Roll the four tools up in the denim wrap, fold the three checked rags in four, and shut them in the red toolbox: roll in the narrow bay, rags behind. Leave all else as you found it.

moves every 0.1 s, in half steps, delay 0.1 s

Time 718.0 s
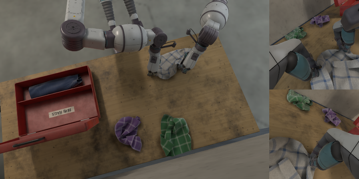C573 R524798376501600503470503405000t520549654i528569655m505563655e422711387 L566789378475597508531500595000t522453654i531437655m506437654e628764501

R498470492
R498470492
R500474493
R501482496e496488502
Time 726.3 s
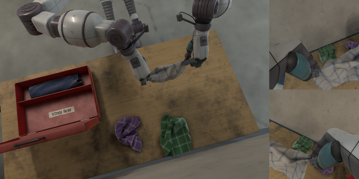C573 R510718338520598506530500404000t521550654i528568655m505563655e383691398 L560719354480598494470500595000t522453654i531437655m506437654e613728465

hold
R499498502500502500500
R499498502500506500500 L500498500500498500500
R501494503500514500500 L501494503500496500500
R499492504499520497500 L501492503500494500500
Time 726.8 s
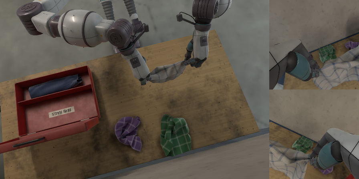C573 R509718338521598506528500404000t521550654i528568655m505563655e383691398 L560719354480598494470500595000t522453654i531437655m506437654e613728465

R498488506499526497500e504478508 L501490506499494502500
R495488507498528496500e506474509 L501488506499494502500
R498486506498530496500 L501486506499494502500
R500488507501530496500e513494499 L499486504499494502500
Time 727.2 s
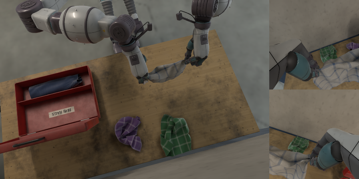C573 R509716339523597502511499401000t521550654i528568655m505563655e384687399 L560717355480598493466500594000t522453654i531437655m506437654e613727465

R498488506501532496500e517506493 L499488504499494502500
R497490505501532496500e519502494 L499488504500492500500
R498488506499530497500 L501488506500492500500
R498486506499530497500 L498488506499494502500
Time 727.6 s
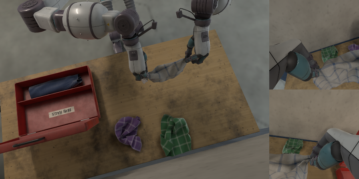C573 R509714340527596496489499401000t521550654i528568655m505563655e387687398 L560714356479597491462500592000t522453654i531437655m506437654e613726465

R500488507499528497500 L501490506499494502500
R501490506499524497500 L502492504
R499496502499516497500 L502494501500496500500
R497498501500510500500 L500496500
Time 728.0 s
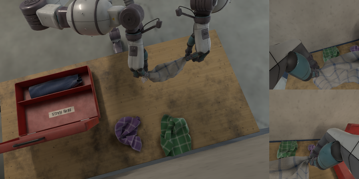C573 R509711341529595490468500405000t521550654i528568655m505563655e391683399 L560712357479597490458500591000t522453654i531437655m506437654e613725465

R499498502500506500500
R502498501
hold
hold
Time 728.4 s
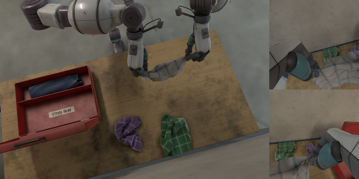C573 R508711341529595489465500406000t521550654i528568655m505563655e391683399 L560712357479597489457501590000t522453654i531437655m506437654e613725465

hold
hold
hold
hold
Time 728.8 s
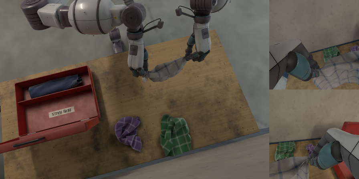C573 R508711341528595489465500406000t521550654i528568655m505563655e392683399 L560712357479597489457501590000t522453654i531437655m506437654e613725465

hold
R497480452e513496499 L497480452
R495468423e521494498 L496468424
R499490502e498494503 L496490502
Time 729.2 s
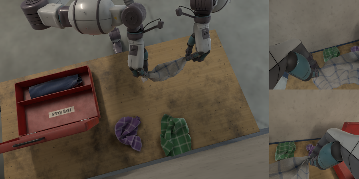C573 R509709339528595489465500406000t521550654i528568655m505563655e392683398 L560710355479597489457501590000t522453654i531437655m506437654e612724463

R505528620e470492511 L505528620500500500500e565530582
R513534679e466490513 L512536676e586542615
R507494568e491492506 L509498567e525508534
R495466412e521500495 L496466410e451470434
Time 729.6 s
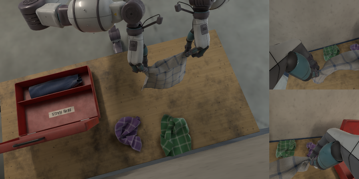C573 R509712352529595489465500406000t521550654i528568655m505563655e389681400 L560713367479597489457501590000t522453654i531437655m506437654e618726472

R482460301e543506486 L484456302e403444377
R487492372e526506491 L484488372
R500520539e483502503 L499520540
R516530681e460496512 L516536681
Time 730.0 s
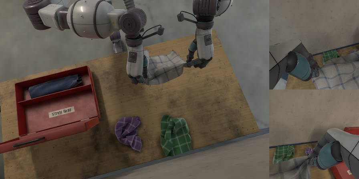C573 R507707329528596491465502406000t521550654i528568655m505563655e395681399 L558707345478597492458498591000t522453654i531437655m506438654e607719458

R516518681m502489494e470492511 L518524682
R503494527e498494503 L503496527
R489478364e525504493 L489474364
R482470291e543508486 L481466292
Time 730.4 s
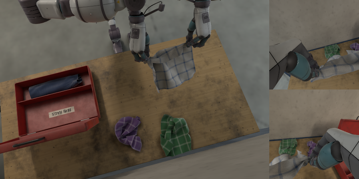C573 R511708356528595487465497406000t521550654i528568655m506563655e390680400 L562709372479597487456503590000t522453654i531437655m506438654e619726473

R488494409e516504494 L488492412
R504512586e475496507 L504514586
R514520680e460496512 L517526679
R509510599e482500505 L511514600
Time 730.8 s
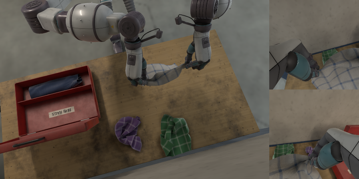C573 R507709335529595491465502406000t521550654i529568655m506563655e392681399 L559710351479597492457498590000t522453654i531437655m506438654e611722462

R499514473e503508495 L498514474
R490522413 L489520414
R491520436 L490518437
R499498487 L501500488
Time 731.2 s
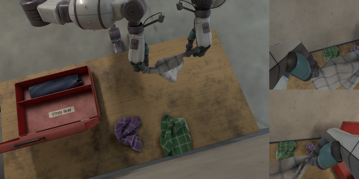C573 R508711343528595489465500406000t521550654i529568655m506563655e391682399 L560712359479597489457500590000t522453654i531437655m506438654e614725467

L506484516
hold
hold
R499508487
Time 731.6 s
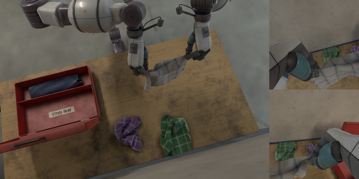C573 R509710343528595489465499406000t521550654i529568655m506563655e391682399 L560711358479597489457501590000t522453654i531437655m506438654e613725466

hold
R501496503
hold
R499496504 L501496506
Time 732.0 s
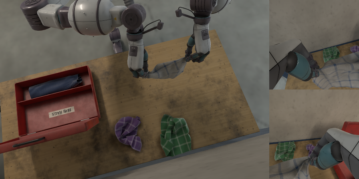C573 R508711341528595489465500406000t521550654i529568655m506563655e391683399 L560712357479597490457500590000t522453654i531437655m506438654e613725465

R501498503 L501498503
R501498503 L501498503
L501496503
hold
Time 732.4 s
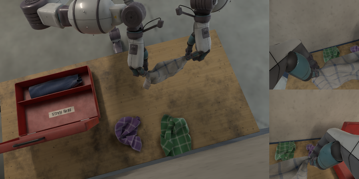C573 R508710342528595489465500406000t521550654i529568655m506563655e391682399 L560711358479597490457500590000t522453654i531437655m506438654e613725466

hold
hold
hold
hold
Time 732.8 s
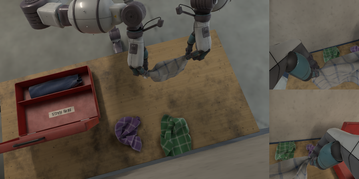C573 R508710342528595489465500406000t521550654i529568655m506563655e391682399 L560711358479597490457500590000t522453654i531437655m506438654e613724466

hold
hold
hold
hold
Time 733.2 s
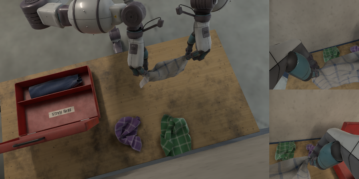C573 R508710342528595489465500406000t521550654i529568655m506563655e391682399 L560711358479597490457500590000t522453654i531437655m506438654e613724466

hold
hold
hold
hold
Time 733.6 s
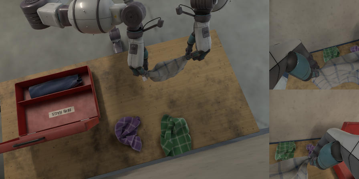C573 R508710342528595489465500406000t521550654i529568655m506563655e391682399 L560711358479597490457500590000t522453654i531437655m506438654e613724466

hold
hold
hold
hold
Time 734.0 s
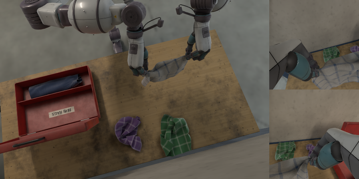C573 R508710342528595489465500406000t521550654i529568655m506563655e391682399 L560711358479597490457500590000t522453654i531437655m506438654e613724466

hold
hold
hold
hold
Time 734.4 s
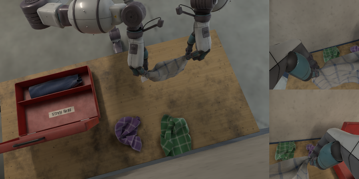C573 R508710342528595489465500406000t521550654i529568655m506563655e391682399 L560711358479597490457500590000t522453654i531437655m506438654e613724466

hold
hold
hold
hold
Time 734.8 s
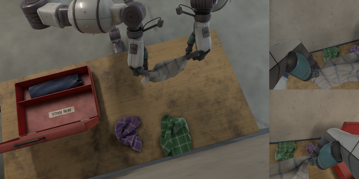C573 R508710342528595489465500406000t521550654i529568655m506563655e391682399 L560711358479597490457500590000t522453654i531437655m506438654e613724466

hold
hold
hold
hold
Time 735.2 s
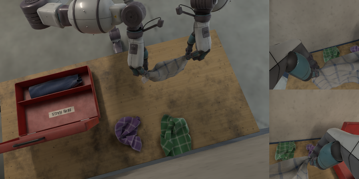C573 R508710342528595489465500406000t521550654i529568655m506563655e391682399 L560711358479597490457500590000t522453654i531437655m506438654e613724466

hold
hold
hold
hold
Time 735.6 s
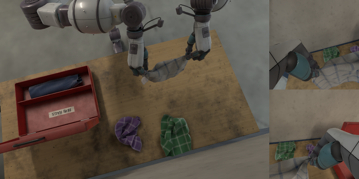C573 R508710342528595489465500406000t521550654i529568655m506563655e391682399 L560711358479597490457500590000t522453654i531437655m506438654e613724466

hold
hold
hold
hold
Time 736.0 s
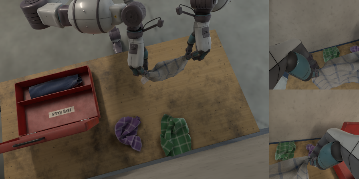C573 R508710342528595489465500406000t521550654i529568655m506563655e391682399 L560711358479597490457500590000t522453654i531437655m506438654e613724466

hold
hold
hold
hold
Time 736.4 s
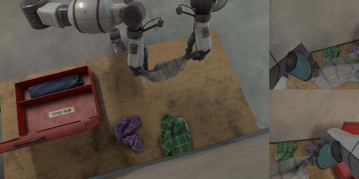C573 R508710342528595489465500406000t521550654i529568655m506563655e391682399 L560711358479597490457500590000t522453654i531437655m506438654e613724466

hold
hold
hold
hold
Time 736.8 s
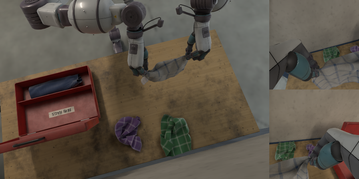C573 R508710342528595489465500406000t521550654i529568655m506563655e391682399 L560711358479597490457500590000t522453654i531437655m506438654e613724466

hold
hold
hold
hold
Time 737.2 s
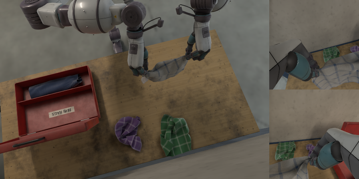C573 R508710342528595489465500406000t521550654i529568655m506563655e391682399 L560711358479597490457500590000t522453654i531437655m506438654e613724466

hold
hold
hold
hold
